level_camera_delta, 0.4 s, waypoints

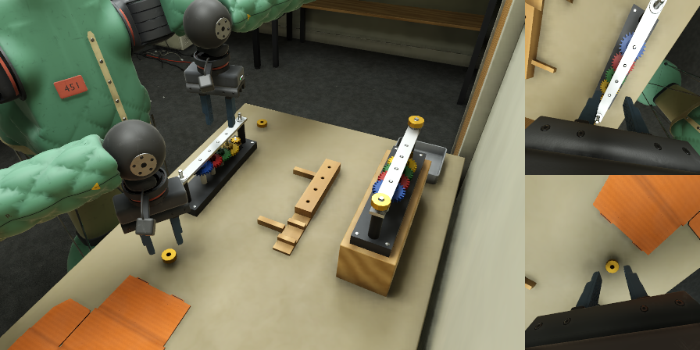R -202 555 459, 0 100 0, -91 0 -41, 40. L -113 476 729, 0 100 0, -96 0 27, 40. Camera 606, -3 66 75, 100 5 0

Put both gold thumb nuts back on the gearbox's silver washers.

R501500501500500500500 L567513623500443500500
